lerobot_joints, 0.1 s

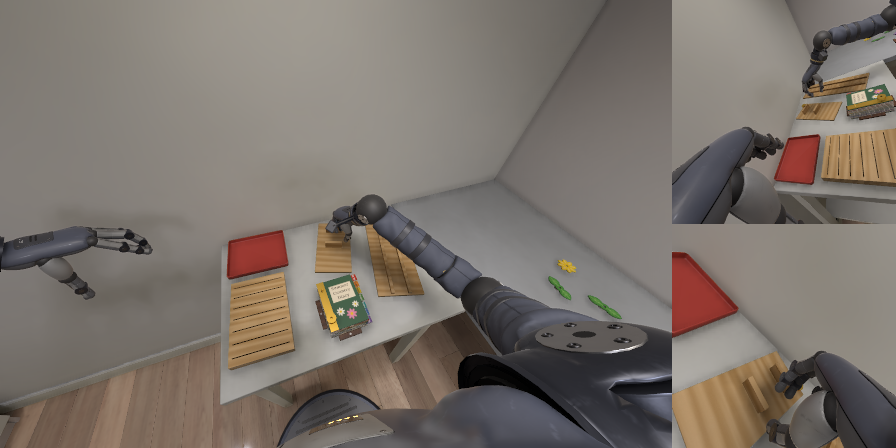R joints 28 32 -31 102 27 -73 24, 573 -194 104, 1 0 -100, 98 19 1, 32, tips 15 24 124, 24 71 125, 6 71 125, -10 40 66, -21 39 59. L joints 55 78 -52 101 122 -62 -45, 484 314 281, 0 -24 -97, -51 84 -21, 96, tips 15 12 123, 21 -106 124, 4 -106 125, -13 -107 122, -28 -104 102. Torso joints 811. Base. Camera 125 -25 672, 64 -21 -74, -31 -95 0
{"right_j1.pos": 27.6, "right_j2.pos": 31.8, "right_j3.pos": -31.4, "right_j4.pos": 102.3, "right_j5.pos": 27.2, "right_j6.pos": -73.3, "right_j7.pos": 23.6, "right_grip.pos": 33, "right_thumb_x.pos": 15.0, "right_thumb_y.pos": 23.6, "right_thumb_z.pos": 123.8, "right_index_x.pos": 23.8, "right_index_y.pos": 70.6, "right_index_z.pos": 125.4, "right_middle_x.pos": 6.2, "right_middle_y.pos": 70.8, "right_middle_z.pos": 125.0, "right_ring_x.pos": -9.8, "right_ring_y.pos": 39.9, "right_ring_z.pos": 65.7, "right_little_x.pos": -21.3, "right_little_y.pos": 38.7, "right_little_z.pos": 59.2, "left_j1.pos": 55.0, "left_j2.pos": 77.8, "left_j3.pos": -51.9, "left_j4.pos": 100.5, "left_j5.pos": 122.4, "left_j6.pos": -62.0, "left_j7.pos": -45.5, "left_grip.pos": 100, "left_thumb_x.pos": 15.1, "left_thumb_y.pos": 12.0, "left_thumb_z.pos": 123.1, "left_index_x.pos": 21.1, "left_index_y.pos": -105.7, "left_index_z.pos": 124.2, "left_middle_x.pos": 4.0, "left_middle_y.pos": -106.2, "left_middle_z.pos": 125.3, "left_ring_x.pos": -12.5, "left_ring_y.pos": -106.9, "left_ring_z.pos": 121.5, "left_little_x.pos": -28.1, "left_little_y.pos": -104.4, "left_little_z.pos": 102.2, "t1.pos": 811.0, "forward.pos": 0.0, "left.pos": 0.0, "turn_left.pos": 0.0}

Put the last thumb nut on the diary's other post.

{"right_j1.pos": 31.5, "right_j2.pos": 28.5, "right_j3.pos": -30.4, "right_j4.pos": 92.5, "right_j5.pos": 22.9, "right_j6.pos": -70.4, "right_j7.pos": 25.7, "right_grip.pos": 33, "right_thumb_x.pos": 15.2, "right_thumb_y.pos": 23.5, "right_thumb_z.pos": 123.8, "right_index_x.pos": 23.6, "right_index_y.pos": 70.1, "right_index_z.pos": 125.4, "right_middle_x.pos": 6.2, "right_middle_y.pos": 70.8, "right_middle_z.pos": 124.9, "right_ring_x.pos": -9.8, "right_ring_y.pos": 39.9, "right_ring_z.pos": 65.7, "right_little_x.pos": -21.0, "right_little_y.pos": 39.2, "right_little_z.pos": 59.6, "left_j1.pos": 55.0, "left_j2.pos": 77.8, "left_j3.pos": -51.9, "left_j4.pos": 100.5, "left_j5.pos": 122.5, "left_j6.pos": -62.0, "left_j7.pos": -45.5, "left_grip.pos": 100, "left_thumb_x.pos": 15.1, "left_thumb_y.pos": 12.0, "left_thumb_z.pos": 123.1, "left_index_x.pos": 21.1, "left_index_y.pos": -105.7, "left_index_z.pos": 124.2, "left_middle_x.pos": 4.0, "left_middle_y.pos": -106.2, "left_middle_z.pos": 125.3, "left_ring_x.pos": -12.5, "left_ring_y.pos": -106.9, "left_ring_z.pos": 121.5, "left_little_x.pos": -28.1, "left_little_y.pos": -104.4, "left_little_z.pos": 102.2, "t1.pos": 811.0, "forward.pos": 0.0, "left.pos": 0.0, "turn_left.pos": 0.0}
